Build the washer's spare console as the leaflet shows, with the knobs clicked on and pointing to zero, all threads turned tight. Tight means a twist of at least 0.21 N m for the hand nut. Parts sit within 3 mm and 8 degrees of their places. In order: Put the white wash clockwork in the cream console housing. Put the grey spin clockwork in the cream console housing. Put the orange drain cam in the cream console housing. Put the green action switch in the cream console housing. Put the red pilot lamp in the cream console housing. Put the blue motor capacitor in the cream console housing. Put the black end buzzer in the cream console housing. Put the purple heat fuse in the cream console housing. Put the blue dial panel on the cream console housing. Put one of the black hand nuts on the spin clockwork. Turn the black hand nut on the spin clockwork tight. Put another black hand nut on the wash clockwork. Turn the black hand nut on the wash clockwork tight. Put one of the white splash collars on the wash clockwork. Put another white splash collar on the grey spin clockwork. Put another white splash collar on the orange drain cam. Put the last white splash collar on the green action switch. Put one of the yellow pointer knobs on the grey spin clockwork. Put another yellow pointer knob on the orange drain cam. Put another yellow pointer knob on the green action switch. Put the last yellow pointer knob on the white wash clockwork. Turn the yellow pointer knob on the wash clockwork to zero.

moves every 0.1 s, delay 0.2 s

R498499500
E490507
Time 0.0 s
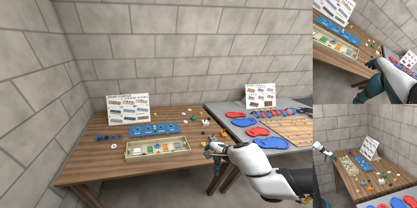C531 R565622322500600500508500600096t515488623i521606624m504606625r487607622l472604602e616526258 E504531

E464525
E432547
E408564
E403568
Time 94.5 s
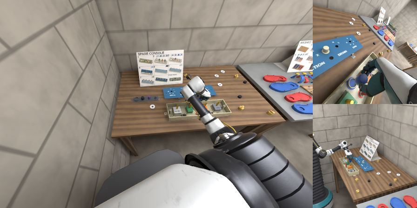C552 R579650376499600500593501536025t515526624i524566625m506567625r490542556l478541551e575617290 E475552

hold
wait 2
R499498500
R499498501
hold
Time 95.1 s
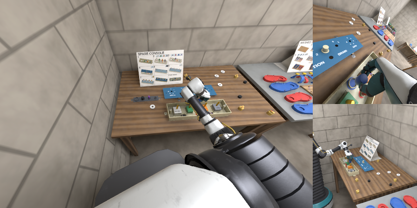C552 R579651376500600500594500535025t515526624i524566625m506567625r490542556l478541551e575618289 E475552

hold
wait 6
R499510498
R499521497
R499524498
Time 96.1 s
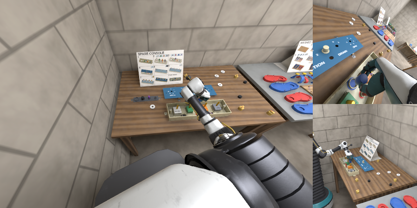C552 R579651376500600500594500535025t515526624i524566625m506567625r490542556l478541551e575618290 E475552

R499518499
R499512499
R499508499
R499506500
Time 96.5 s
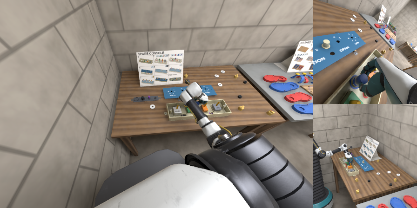C552 R579660376500600500594500535025t515526624i524566625m506567625r490542556l478541551e572620287 E475552

R499505500
R499505499
R499504499
R499502499
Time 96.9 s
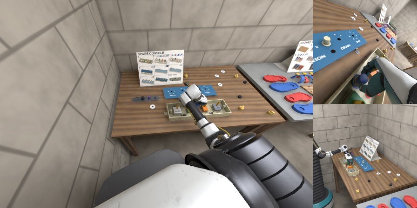C552 R579664376500600500594500535025t515526624i524566625m506567625r490542556l478541551e570621287 E475552

hold
hold
hold
hold
Rt500504499i500497499m500498499
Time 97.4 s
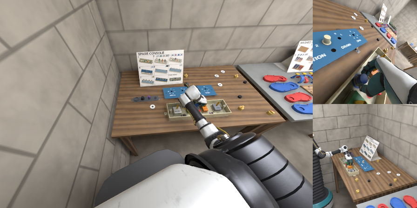C552 R579665376500600500594500535025t515526624i524566625m506567625r490542556l478541551e570622287 E475552

R499497499t501500500i500499500m500499500
Rt500498500i500502500m500502500
hold
hold
hold
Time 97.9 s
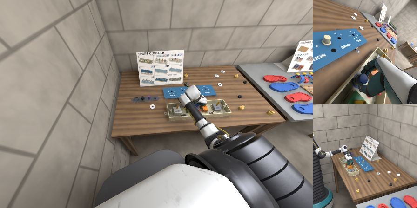C552 R579665376500600500594500535029t515524624i524567625m506568625r490542556l478541551e570621287 E475552

Rt500501500
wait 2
R500484500
R499469500t500498500i500503500m500503500
R497455500500499500500i500504500r500500501l500500501
R493452500500497500500t500497500i500504500m500503500r500500503l500499503
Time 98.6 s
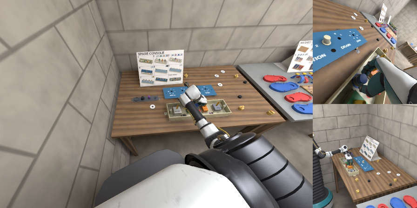C552 R579663376500600500594500535029t515524624i524568625m506569625r490542556l478541551e571621287 E475552

R479460504500490500500r500499503
R463473507500482500500r500498507l501498505
R451486510499477500500l500500503
R447495511500475500500r500500504l500500503
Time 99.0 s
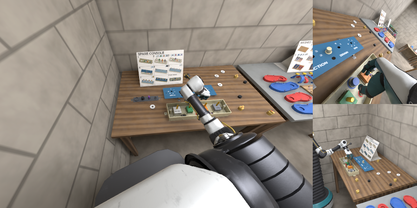C552 R575645377500600501591500541035t515522624i524572625m506572625r490542559l478541553e574618290 E475552

R446499512500475500500r500500502l500500502
R446499511500474500500r500500502
R446499511500474500500l501500501
R447499511501474500500l501500501
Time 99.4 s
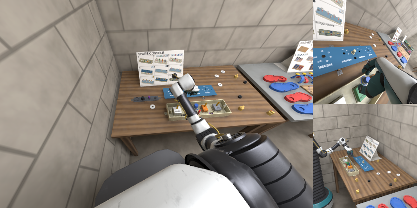C552 R557642380500600500575500567036t515521624i524573625m506572625r490541564l478540557e558623292 E475552

R446498511501474500500
R446498510500474500500l500499501
R445498511500474501500
R447499511501474501500
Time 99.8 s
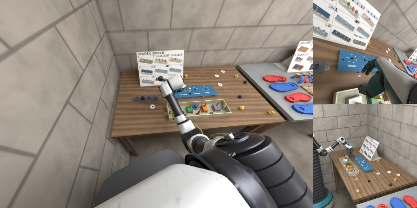C552 R535642386500600500545500589036t515521624i524573625m506572625r490540566l479540559e542626292 E475552

R446498511501474501500
R447498510500474500500
R447498510500474500500
R446498510501474501500
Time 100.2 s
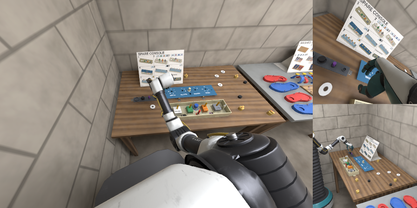C552 R510642391500600500504500600036t515521624i524573625m506572625r490540566l479539559e528624295 E475552

R447498510501475501500
R449499509500476500500
R455503508500478500500
R463509507501482501500
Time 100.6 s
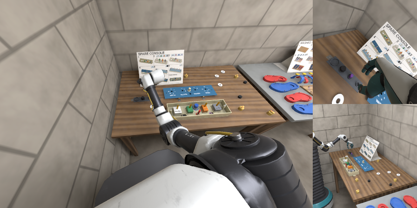C552 R487642396500600500466500594036t515521624i524573625m506572625r490540566l479539559e516617300 E475552

R476518504501488501500
R488522501
R497515499500498500500
R500505499
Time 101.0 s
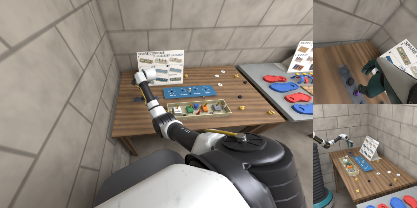C552 R472647399500600500443500582036t515521624i524573625m506572625r490540566l479539559e510611305 E475552

R500499499
hold
hold
hold
hold
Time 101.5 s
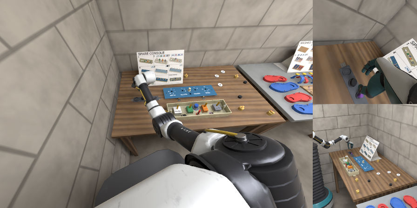C552 R471651399500600500441500581036t515521624i524573625m506572625r490540566l479539559e509611305 E475552

R501499498
hold
R500498498
hold
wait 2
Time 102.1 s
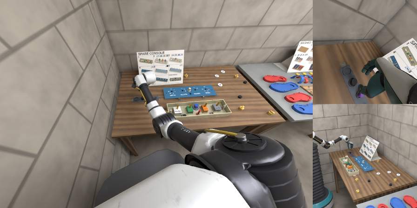C552 R471651399500600500441500581036t515521624i524573625m506572625r490540566l479539559e510611305 E475552

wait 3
R499511500
R498524500500501501500
R498532500
R498531500t500504500i500495500m500495500
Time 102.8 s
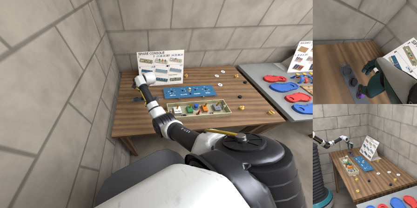C552 R471654400500600500441500581036t515521624i524573625m506572625r490540566l479539559e510611305 E475552

R499527499
R500520498t500504500i500495500
R500510498t500503500i500495500m500495500
Rt500503500i500495500
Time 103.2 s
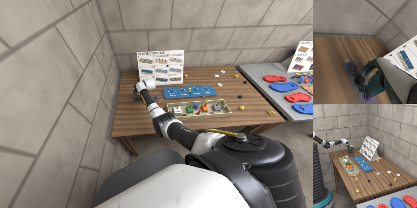C552 R470667400499600500442500581028t515525624i524568625m506568625r490540566l479539559e510611306 E475552

Rt500503500i500495500m500495500
Rt500499500i500495500m501500500
R499499499i500494500
Rt500504499i500499499m500498499
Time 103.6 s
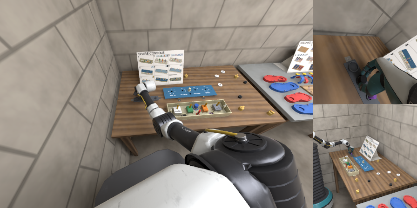C552 R470669400499600500442500582022t515526624i524563626m506564625r490540566l479539559e510611306 E475552

Rt501510498i499499499m499496499r500500497l500501498
Rt501507499i499500499m500497499l501500497
Rt501505500r500500497l501500497
Rt501505499i500497499r500500497l500500498
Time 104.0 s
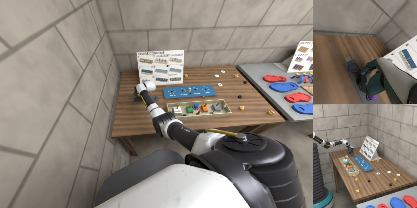C552 R470669400499600500442500582021t515527624i524562625m506564625r490541564l478539558e510610306 E475552

Rl500501498
R500494499t500506498r499501498l500501498
R500487499t500506499m499497499r499501498
R500478499l500501498
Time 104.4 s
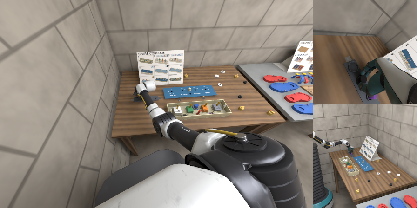C552 R470669400499600500442500582021t515527624i524562625m507564625r491540561l479540555e510610306 E475552

R499472498r500501498
R499464498
R500454498500502500500
R504454497500508499500t500507498i499497499
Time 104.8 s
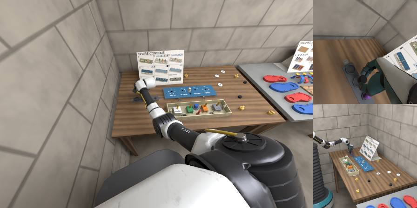C552 R470660400499600500442500582021t515527624i524562625m506564625r490542559l478541553e510611305 E475552

R509465495500516499500m500496499r500501499l500500499
R513478493500524500500t500508498i499496499r500501498
R515487492500529500500l500501499
R516494491500530500500
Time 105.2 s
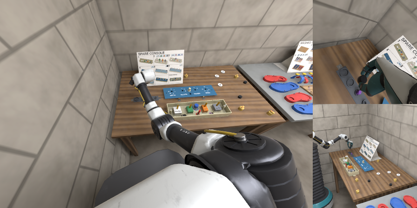C552 R473644399500600500456499590020t515527624i524562625m506564625r490542558l478541552e508612304 E475552

R517497491500531499500
R517499491500531499500
R516498492500531499500
R517499491500532500500
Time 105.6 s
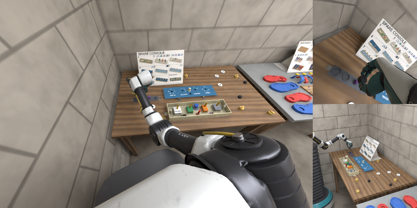C552 R480642395499600501499499600020t515527624i524562625m506564625r490543557l478542552e506614298 E475552

R517499491500531500500
R517499491500531499500
R516498491500530499500
R516498491500531499500
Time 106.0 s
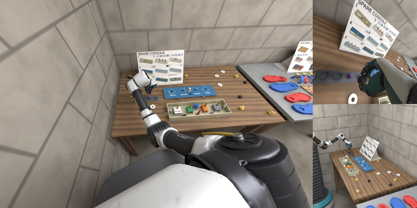C552 R487642392499600501543499590020t515527624i524562625m506564625r490543557l478542552e504615296 E475552

R517498492499531500500
R517498492500530500500
R516498492500528500500
R513498493500525500500
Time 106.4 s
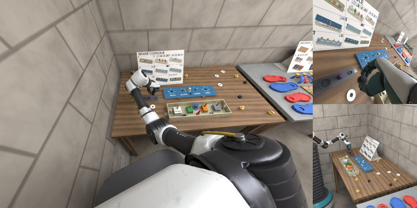C552 R495642389500600501578500563020t515527624i524562625m506564625r490543557l478542552e503612299 E475552

R511498494499521500500
R506498495499513500500
R503498497500506500500
hold
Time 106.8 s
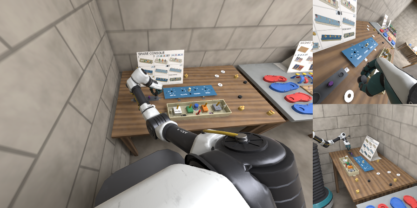C552 R500642387500600500594500533020t515527624i524562625m506564625r490543557l478542552e503609303 E475552

R500498499500500499500
hold
Rm500495498r500500499l500500499
B500500499
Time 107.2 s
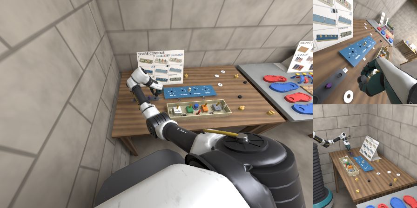C552 R501642387501600500595499531020t515527624i524562625m506564625r490543557l478542552e503608304 E475552

B496501491
B489502475
B482504459
B476505446
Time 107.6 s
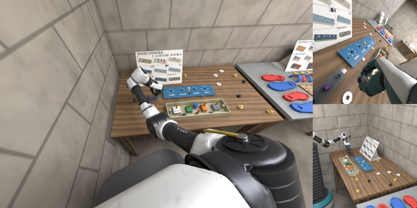C552 R501643386501600500595499531020t515527624i524562625m506563625r490543556l478542551e503608303 E475552

B473506438
B472507436
B473506439
B478505448
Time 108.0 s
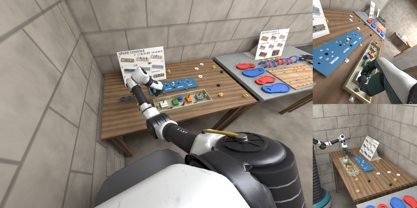C552 R500642386501600500595499531020t515527624i524562625m506563625r490543556l478542551e500609305 E475552

R498500501500500500500 B483504460
B491502478
hold
hold
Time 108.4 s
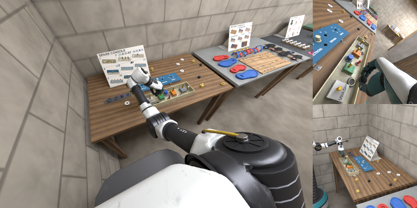C552 R500642387500600501595500531020t515527624i524562625m506563625r490543556l478542551e502608306 E475552

hold
hold
hold
hold
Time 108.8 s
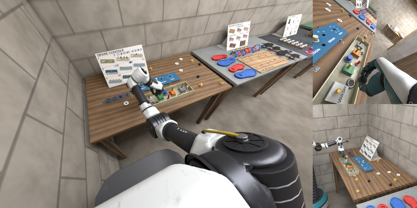C552 R500643386500600500595499531020t515527624i524562625m506563625r490543556l478542551e503608304 E475552

hold
hold
hold
R501507499
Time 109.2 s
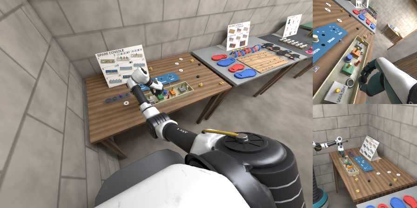C552 R500642386501600500595499531020t515527624i524562625m506563625r490543556l478542551e503608304 E475552

R503515499500501500500
R504519498t499507498
R503516499
R502509499500500501500
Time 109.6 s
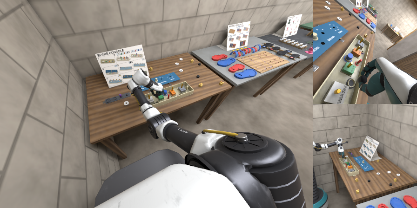C552 R501647387501600500595499530020t515527624i524562625m506563625r490543556l478542551e504609304 E475552

R500502499
hold
R499498498
hold
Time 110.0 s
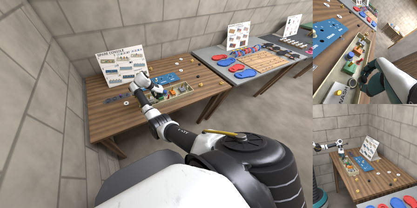C552 R502651387500600500595500530020t514527624i524562625m506563625r490543556l478542551e505610303 E475552

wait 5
Rt501508499
hold
hold
hold
hold
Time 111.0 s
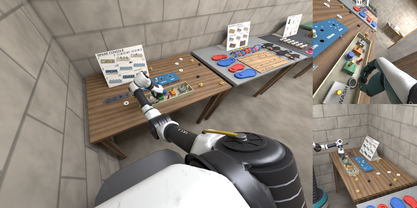C552 R502651387500600500595500530020t514527624i524562625m506563625r490543556l478542551e505610303 E475552

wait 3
R499511500
R499524500
R500530499
R500527499
